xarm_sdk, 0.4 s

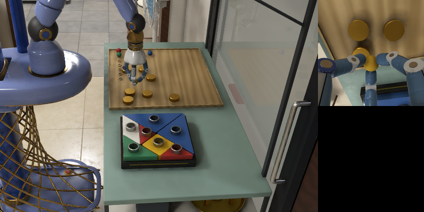R 411 -52 942, 1 1 -100, 75 -67 0, 18, tips 0 -17 145, 15 9 145, -14 8 145. Base. Camera 311 -1436 1796, 12 81 -58, 99 -11 5
arm.set_servo_cartesian([410.8, -52.3, 941.6, -179.9, -0.5, 48.3])
arm.set_gripper_position(108)
arm.move_thumb(0.0, -17.2, 144.8)
arm.move_index(15.1, 8.6, 144.8)
arm.move_middle(-14.2, 8.3, 144.6)
base.move(0.0, 0.0, 0.0)

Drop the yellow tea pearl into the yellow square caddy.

arm.set_servo_cartesian([427.8, -154.7, 947.8, -180.2, -0.3, 48.2])
arm.set_gripper_position(20)
arm.move_thumb(0.0, 1.9, 134.1)
arm.move_index(-10.9, -6.4, 126.4)
arm.move_middle(11.0, -5.9, 126.3)
